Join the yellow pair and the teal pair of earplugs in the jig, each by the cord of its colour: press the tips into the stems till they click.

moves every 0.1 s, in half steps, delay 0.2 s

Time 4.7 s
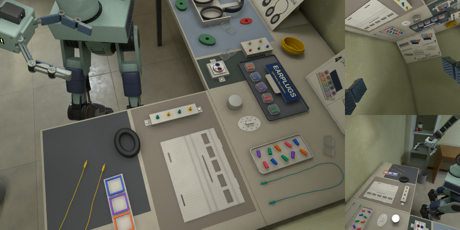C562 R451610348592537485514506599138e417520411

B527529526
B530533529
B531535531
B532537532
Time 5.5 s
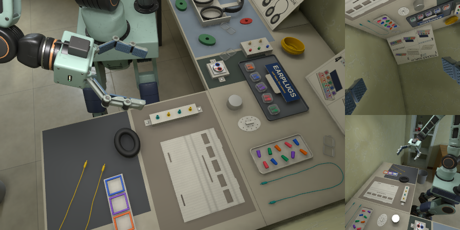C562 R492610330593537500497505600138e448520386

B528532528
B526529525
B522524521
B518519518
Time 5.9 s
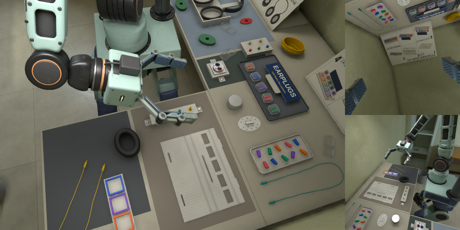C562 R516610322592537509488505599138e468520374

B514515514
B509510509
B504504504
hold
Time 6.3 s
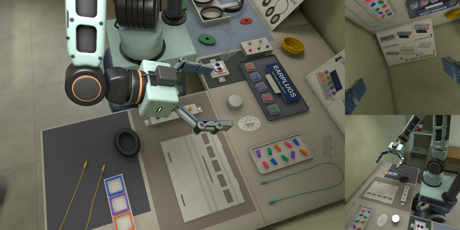C562 R531610319592537514482505598138e480520368

hold
hold
hold
R513512492501492503460
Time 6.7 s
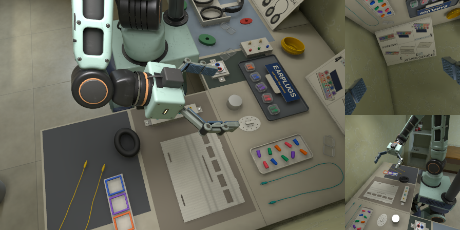C562 R533610319592537515482505598138e481520368

R524524482499482504460
R532530478493472507460
R531526482485466512460
R529522486478460514460
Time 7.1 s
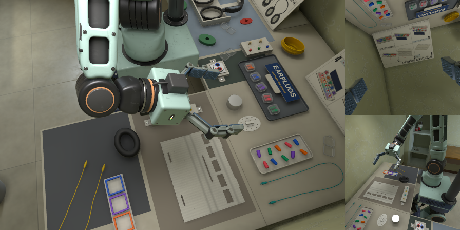C562 R536613316589539523473505596128e482522359

R527520489473458516460
R524520492470456516460
R524518497470454516463
R522516500473454516500
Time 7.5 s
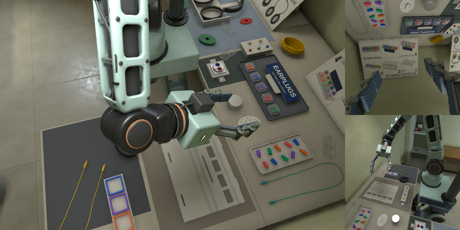C562 R542618313576552539447515584079e486525353

R522516500473454516500
R522518500476456515500
R523520501477454513500
R525520502477452513500
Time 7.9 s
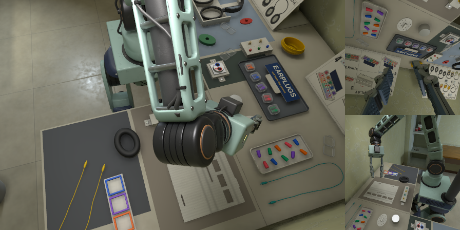C562 R547622313553569549420521556042e491526351

R522520503478452514500
R522520503479450513500
R523522501481450514500
R526524501483450515500
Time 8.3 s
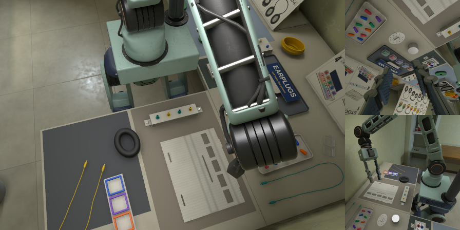C562 R552626313526582551404518520042e499528348

R526526501484448513500
R526526498487448513500
R525526495488450514500
R526530493488450514500
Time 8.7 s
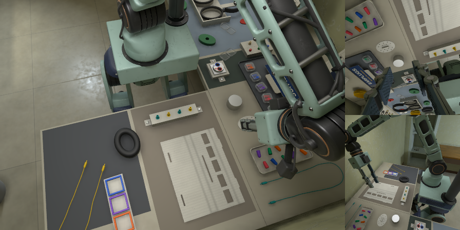C562 R558632313494590543404506474042e511534344

R527532492490446515500
R526532486493446514500
R527534482496448514500
R527536477497446515500
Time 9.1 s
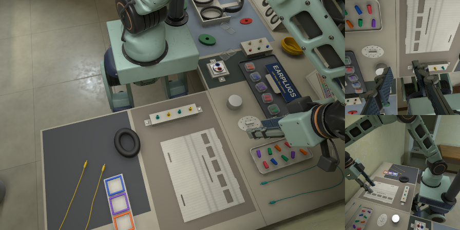C562 R564638311470591529421493439042e524541341

R529538474498446513500
R529542467501446513500
R527544463504448512500
R528550458507446512500
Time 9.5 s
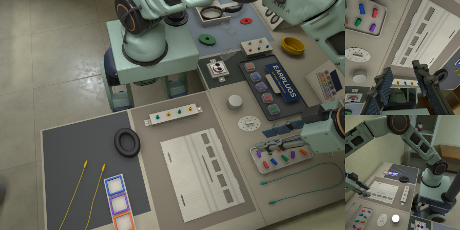C562 R570645307453587514449486415042e533550340

R529554457511446509500
R529558457514446507500
R527562460516448506500
R523566470511456505500
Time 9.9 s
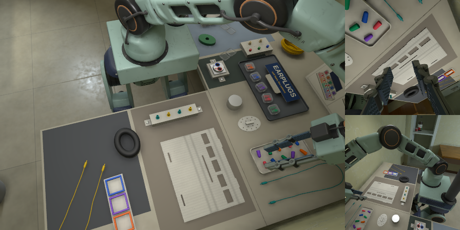C562 R576656298443582498487489402042e544563337

R520568477508464506500
R513556487504478505500
R506540494502488504500
R503522499
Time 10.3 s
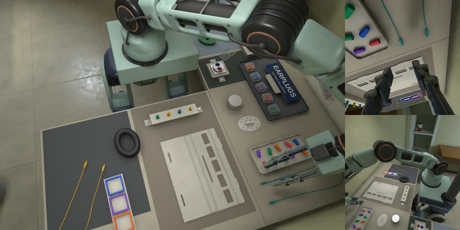C562 R581670291441580487520499402042e550576336

hold
hold
hold
R500502500500500500475
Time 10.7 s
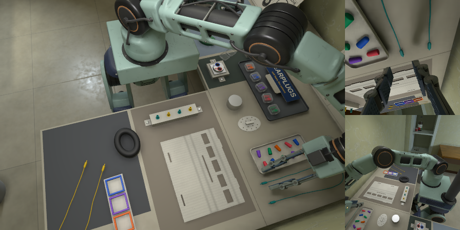C562 R582675291440579485526501403042e553581336

R500506500
R499508497
R499510497498500499500
R499510497
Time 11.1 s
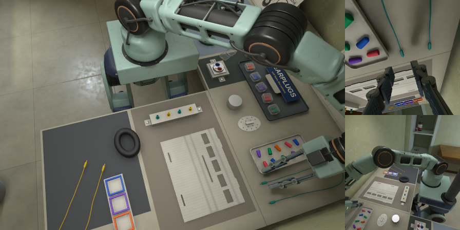C562 R582676291440579484526500403031e553581336

R499510497
R499510497
R499510497
R499510497
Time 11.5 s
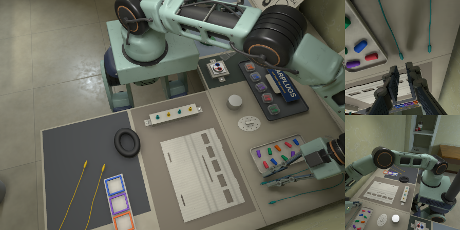C562 R581678290441579484526500403017e553582335

R498510499
R498510499
R498510499
R498510499
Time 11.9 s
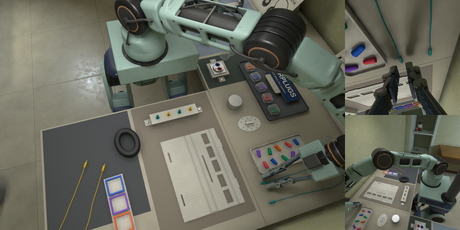C562 R581680290441579484526500403017e553583335

R498510499
R498510499
R498510499
R498508499
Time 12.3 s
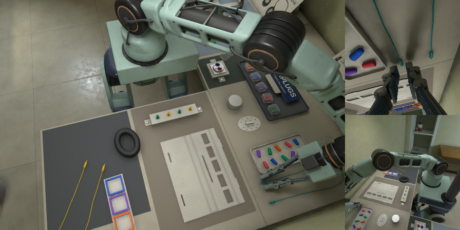C562 R581682289441579484526500403017e553585335

R498508499
R499510497
R500500500
hold
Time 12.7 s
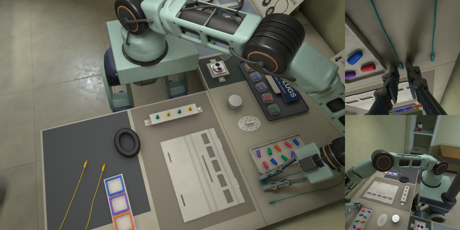C562 R581684289441579484526500403017e553586335

hold
hold
hold
hold
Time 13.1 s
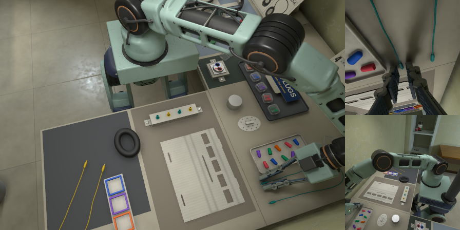C562 R581684289441579484526500403017e553586335

R500502500
R500506500500500500490
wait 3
R499502497
R498492496
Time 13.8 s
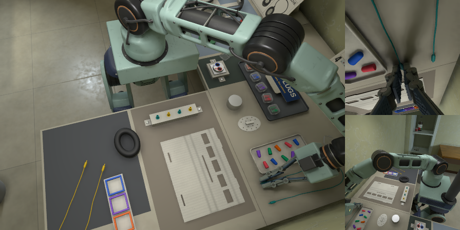C562 R580684289441579484526500403006e554586335

R494476494498500499497
R485452490496504495500
R474434485493510493500
R457422481484520484500
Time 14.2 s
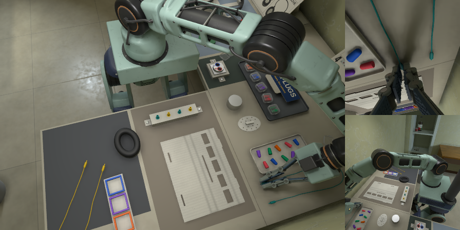C562 R580681288441579484525499403006e551580335

R442416478476530474500
R432414479470534473500
R430416482468534476500
R425414483464534478500
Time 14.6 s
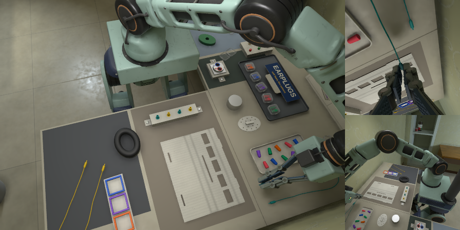C562 R569664284450585481507482402006e537556337

R416414482461530479500
R413418483463526480500
R413422486463524483500
R421430493467520485500
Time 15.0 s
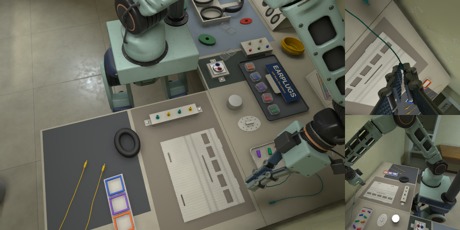C562 R555647281459586469483460410006e525539346

R437442501474514488500
R459460514482508491500
R477476523487506494500
R493490517494504498500
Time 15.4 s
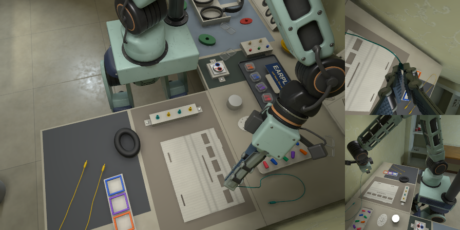C562 R538632279464582455465443426006e510526361

R499498504
hold
hold
hold
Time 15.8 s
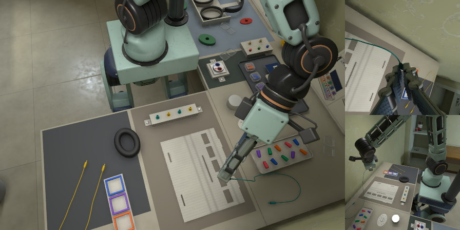C562 R535629282465580451461440430006e506523366

hold
B499499500
B498497500
B495492499
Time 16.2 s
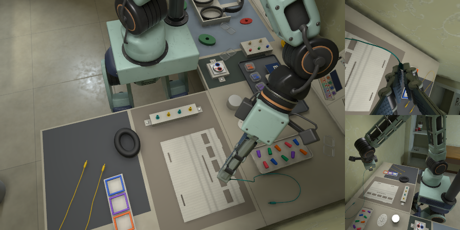C562 R535629282465580451461440430006e506523366

B492488498
B489483498
B486479498
B484476497
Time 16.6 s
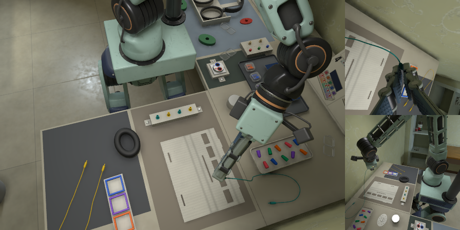C562 R530629284465580451461440430006e500523367

B482473497
B480470497
B478467496
R499498502498500499500 B477465495
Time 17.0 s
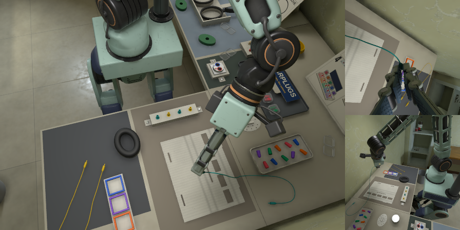C562 R519629287464580451460440431006e491523370

B476464496
R500500500 B475464496
B475463496
B475463495
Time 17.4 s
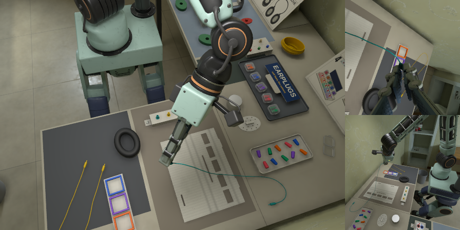C562 R500629292464580451459440431006e473523376

B475463495
B476464496
B477466496
B478467496
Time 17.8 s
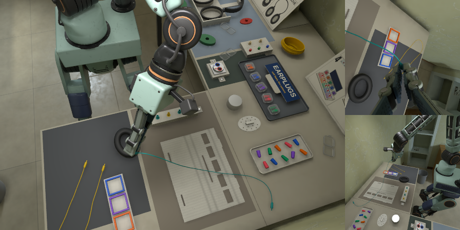C562 R480629298463580452458440432006e454523382

B480470496
B482472497
B484475497
B486479498
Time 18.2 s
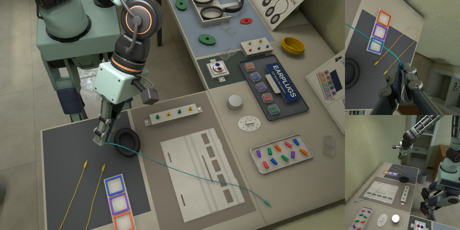C562 R462629303463580452457440433006e437523388

B489484498
B491488499
B494491499
hold
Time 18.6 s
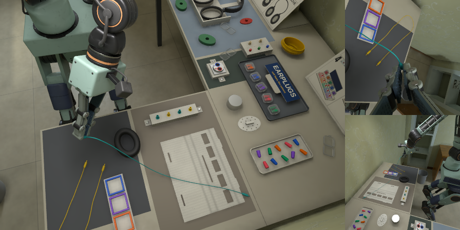C562 R451629307463580453457440433006e426523392

hold
hold
hold
hold
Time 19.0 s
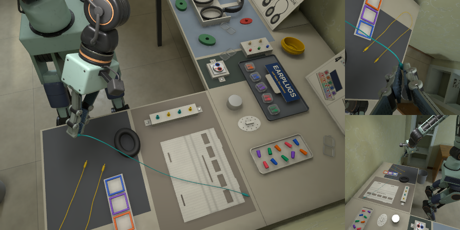C562 R448629308462580453457440433006e424523393

hold
hold
hold
R516500516
R534500532498502496500
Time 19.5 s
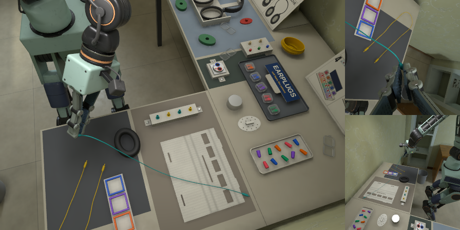C562 R448629308462580453457440433006e424523393

R550500548491510484500
R560504562486518474500
R565510572479524467500
R569514577475530462500
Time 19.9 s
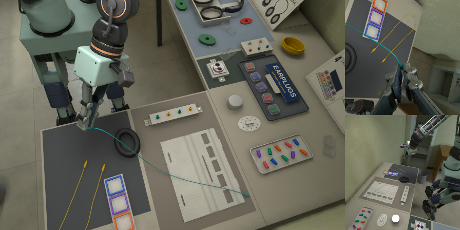C562 R455629314465580451452440436006e424523395

R570520578472530462500
R573530578472528462500
R575542574471526461500
R575550564471528461500
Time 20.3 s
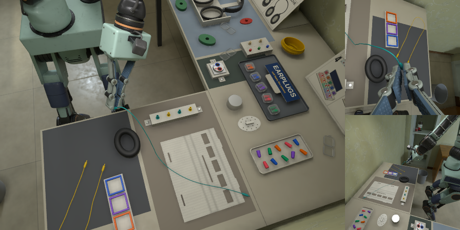C562 R470632330475578443426447459006e426522401

R565560551475528459500
R557568538476528457500
R542574528477530456500
R532576517480530455500
